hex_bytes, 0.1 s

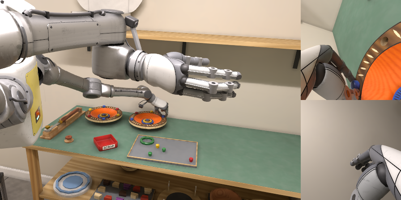R 139 112 507, 97 0 25, 25 13 -96, 104, tips 9 -10 133, 25 112 135, 7 113 135, -11 113 131. L 115 687 1588, 23 86 46, -94 7 34, 7, tips 16 -34 134, 17 -66 136, 7 -49 67, -11 -46 60. Base. Camera 749, 1 34 94, 100 -4 0

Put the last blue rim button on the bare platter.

8008008008008008000008008008008008008008008008008008008008037FE7FC800800800FFF7FA84D8137F77C1815800800800800800800800800800
